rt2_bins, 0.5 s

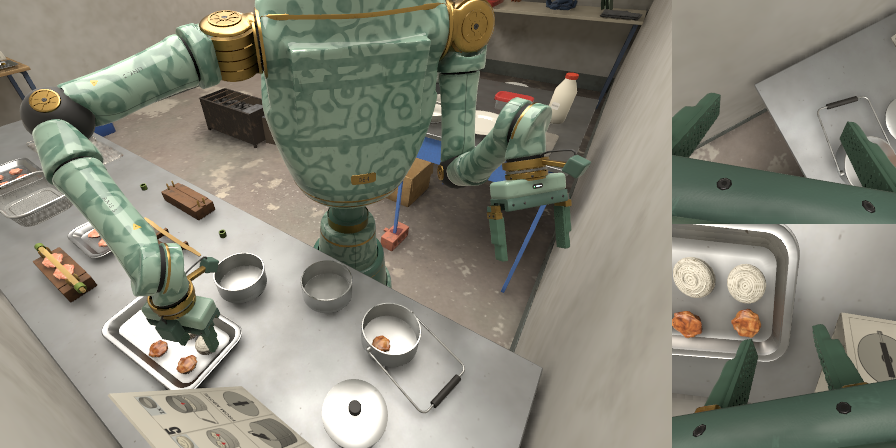R 389 -394 110, -1 1 -100, 44 90 0, 52. L 449 214 269, 57 1 -82, 0 -100 -1, 110. Base. Camera 786 -204 699, -74 16 -66, 23 97 -2

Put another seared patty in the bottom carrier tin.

0 123 89 105 128 128 150 136 128 128 128 128 128 128 0 128 128 128
